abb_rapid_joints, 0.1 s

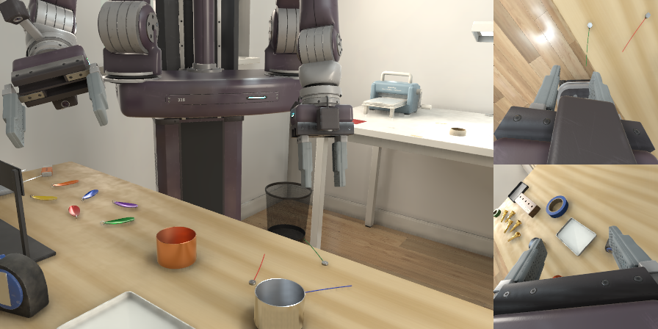R joints 30 -5 54 108 -47 -41 -144, 484 -310 223, 85 6 -52, -8 -97 -24, 94. L joints -16 15 43 100 -26 3 31, 453 85 101, 33 -7 -94, -18 -98 1, 46. Torso joints 715. Camera 1081 -255 341, -91 30 -29, 31 95 2
T_ROB_R: MoveAbsJ [30.0,-5.1,54.2,107.6,-47.0,-41.0,-144.0], vmax, fine, tool0;
T_ROB_R: g_MoveTo 94.0;
T_ROB_L: MoveAbsJ [-15.6,14.5,43.0,99.7,-25.6,3.2,30.8], vmax, fine, tool0;
T_ROB_L: g_MoveTo 46.1;
Set_torso [714.7];

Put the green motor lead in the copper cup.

T_ROB_R: MoveAbsJ [29.9,-4.9,54.2,107.4,-47.0,-41.0,-144.0], vmax, fine, tool0;
T_ROB_L: MoveAbsJ [-19.4,23.4,40.6,89.8,-17.6,12.7,30.4], vmax, fine, tool0;
